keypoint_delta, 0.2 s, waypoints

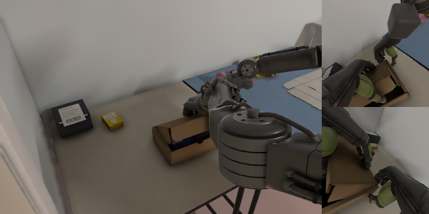R 146 567 729, -15 97 -20, -93 -7 36, 40, tips 15 19 124, 21 74 125, 4 75 125, -12 75 122, -28 77 110. L 124 525 641, 8 99 10, 43 5 -90, 87, tips 14 2 126, 21 -99 125, 4 -101 125, -12 -98 121, -28 -94 107. Base. Camera 616, -2 59 81, 100 3 0

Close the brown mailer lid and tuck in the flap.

R500500501495500501504501498t500500500i500500500m500500500r500500500l500500500 L506497485486505532502494498t500495501i500504502m500505501r500503501l500500500 B500500500
